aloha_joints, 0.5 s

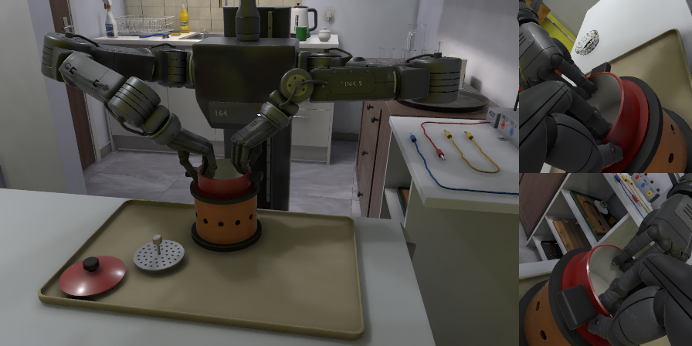R joints 106 32 -108 94 143 -63 -75, 448 -30 148, -3 7 -100, -51 86 7, 0, tips 13 33 104, 18 43 105, 4 42 105, -9 44 102, -23 52 91. L joints 99 53 -95 135 76 -51 29, 396 55 148, 5 -5 -100, -51 86 -7, 0, tips 13 -32 104, 18 -43 105, 4 -42 104, -10 -43 102, -23 -49 92. Torso joints 596. Base. Camera 1182 211 503, -90 -14 -41, -16 99 0
[1.736, 0.924, -1.663, 2.356, 1.326, -0.883, 0.513, 0.00, 0.013, -0.032, 0.104, 0.018, -0.043, 0.105, 0.004, -0.042, 0.104, -0.010, -0.043, 0.102, -0.023, -0.049, 0.092, 1.849, 0.565, -1.884, 1.648, 2.490, -1.106, -1.311, 0.00, 0.013, 0.033, 0.104, 0.018, 0.043, 0.105, 0.004, 0.042, 0.105, -0.009, 0.044, 0.102, -0.023, 0.052, 0.091, 0.596, 0.000, 0.000, 0.000]

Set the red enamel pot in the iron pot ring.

[1.731, 0.928, -1.666, 2.358, 1.322, -0.880, 0.512, 0.05, 0.013, -0.028, 0.104, 0.017, -0.045, 0.106, 0.003, -0.046, 0.105, -0.010, -0.047, 0.103, -0.023, -0.052, 0.092, 1.846, 0.567, -1.885, 1.652, 2.486, -1.097, -1.307, 0.04, 0.014, 0.029, 0.104, 0.018, 0.047, 0.105, 0.004, 0.046, 0.105, -0.009, 0.049, 0.102, -0.022, 0.055, 0.091, 0.596, 0.000, 0.000, 0.000]
